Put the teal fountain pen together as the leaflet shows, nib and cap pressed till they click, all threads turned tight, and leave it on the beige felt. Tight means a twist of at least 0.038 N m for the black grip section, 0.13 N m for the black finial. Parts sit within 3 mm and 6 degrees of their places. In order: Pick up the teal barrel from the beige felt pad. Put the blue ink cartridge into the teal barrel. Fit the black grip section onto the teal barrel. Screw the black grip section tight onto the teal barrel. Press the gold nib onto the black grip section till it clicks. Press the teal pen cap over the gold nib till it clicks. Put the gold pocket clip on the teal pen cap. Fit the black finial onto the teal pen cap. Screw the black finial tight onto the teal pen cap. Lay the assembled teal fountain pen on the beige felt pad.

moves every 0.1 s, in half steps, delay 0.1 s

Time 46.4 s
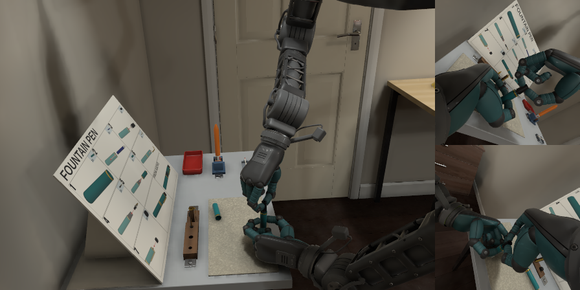C527 R519620411497600498427496432001t516535607i519556608m507545562r490543556e555549517 L518630413481500598598500519003t518467606i519442608m506455563r490457556e585558339

R505502505502616502500e601536399
R507502503502616502500
R506502501502614502500e570522371
R508502499502614500500
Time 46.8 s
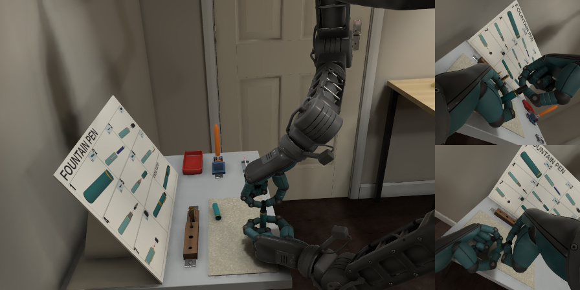C527 R519621412496600500400496498001t516535607i519556608m507545562r490543556e577556497 L518630413481500598598500519003t518467606i519442608m506455563r490457556e585558339

R506502499502614500500t504513493i503488492
R506502499504582499500t501506497i501494497
R506502499504538499500t500499500i500501500
Rt499497500i500503500
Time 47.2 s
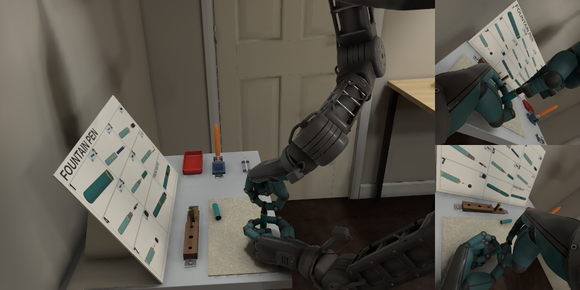C527 R520621411498600503424496565001t517534607i518556608m507545562r490543556e586557472 L518630412481500598598500519003t518467606i519442608m506455563r490457556e586558339

Rt499495501i499505500
Rt500491501i499511499m500499504r500499503
Rt501495499i499509499m500498507r500499505
Rt501498499i500505500m500498507r500499505
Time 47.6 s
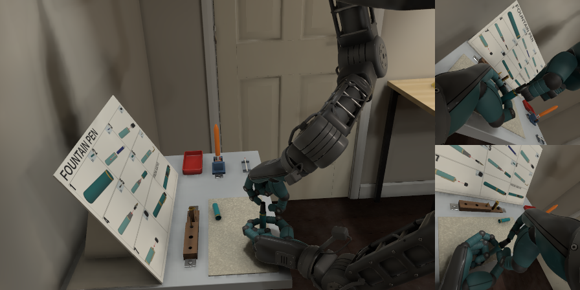C527 R520621412498600504427496568012t516527607i518564608m507544565r490543557e586557470 L518630413481500598598500519003t518467606i519442608m506455563r490457556e585558339

R500500500500498500500m500500506r500499505
R498500500500468500500m499501505r500499505e489504544
R496500501500424500500r500499504
R495500505500396500500r500499503
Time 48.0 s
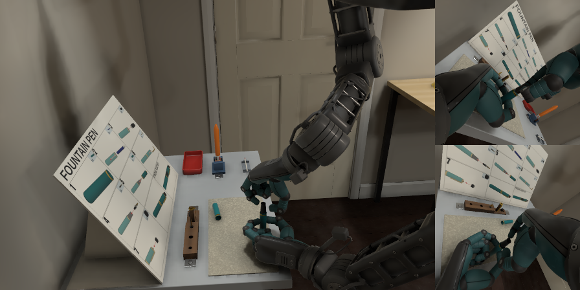C527 R520621412498600504417496556013t517527606i518567608m506543573r490541564e585557473 L518630412481500598598500519003t518467606i519442608m506455563r490457556e585558339

R496500503500388500500m500500501e447490638
R498500498500386500500
R498500498500386498500e410472624
R498498498498386498500
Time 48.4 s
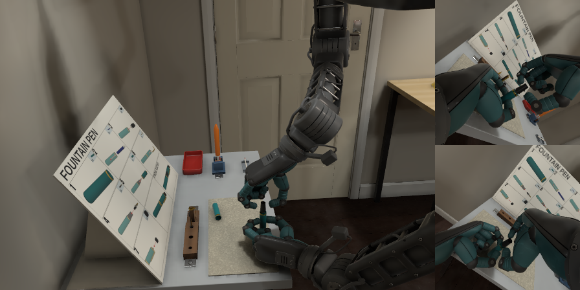C527 R519621412495600502401495489013t517527606i518567608m506543574r490540566e575556499 L518630413481500598598500519003t518467606i519442608m506455563r490457556e585558339

R496498499498386498500
R498498498498392498500e365450568
R497498496498402498500
R498500498500410498500e370448521
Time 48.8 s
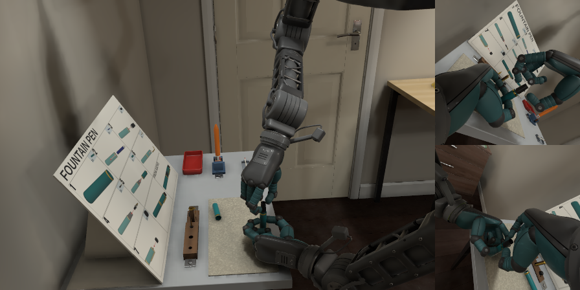C527 R519621411495600498439496421013t517527606i518567608m506543574r490540566e552548518 L518630413481500598598500519003t518467606i519442608m506455563r490457556e585558339

R500500498500416498500e387454504
R500500498500420498500e385450488
R499498496499424496500
R497498496500428498500
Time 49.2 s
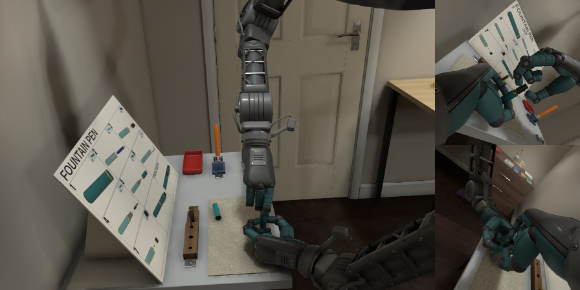C527 R519621411497600496502496400013t517527606i518567608m506543574r490540566e527538520 L518630413481500598598500519003t518467606i519442608m506455563r490457556e585558339

R497500496500432498500
R500502498502434498500e398436429
R498500500502430500500
R502500498502426498500
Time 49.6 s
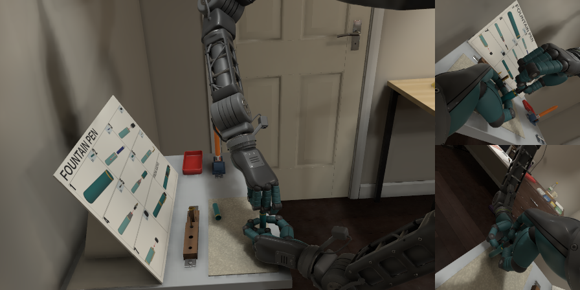C527 R519621411500600496549496413013t517527606i518567608m506543574r490540566e502524508 L518630413481500598598500519003t518467606i519442608m506455563r490457556e585558339

R503498495500424498500
R503498495500412498500
R504500499500396500500
R502500498502388500500
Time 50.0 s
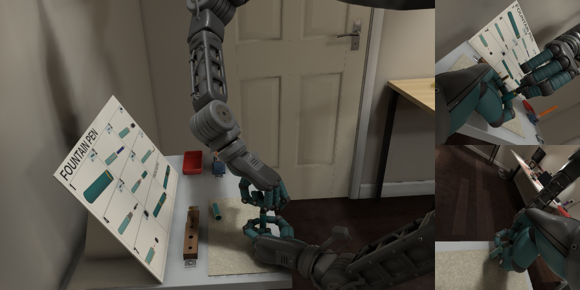C527 R520621411502600496585496448013t517527606i518567608m506543574r490540566e496523496 L518630413481500598598500519003t518467606i519442608m506455563r490457556e585558339

R502500498502390500500e491512396
R502498498502424500500
R502500500502466500500
hold
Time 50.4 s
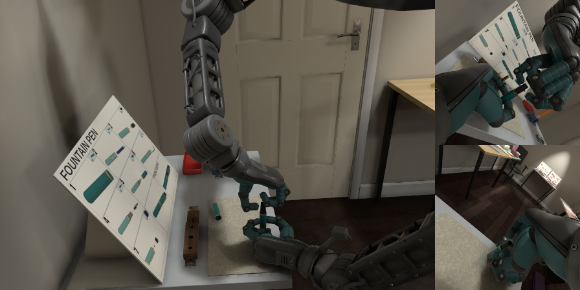C527 R520621410505600498599495516013t517527606i518567608m506543574r490540566e494525477 L518630412481500598598500519003t518467606i519442608m506455563r490457556e585558339

Lt500495498
Rt500503500i500496500
Rt500505500i500494500
hold
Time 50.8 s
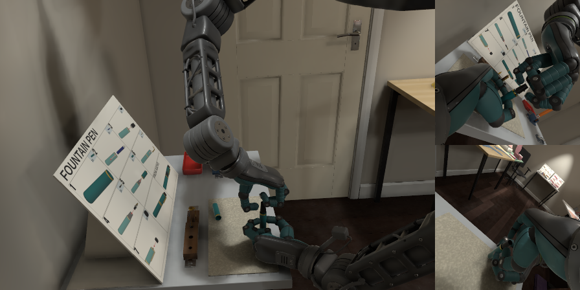C527 R520621410505600499598495519011t517528606i518565608m506543574r490540566e494525476 L518630413481500598598500519003t518467606i519442608m506455563r490457556e586558339

Ri500494500
Ri501494500
Rt500502500i501494499
Rt501503500i501494499
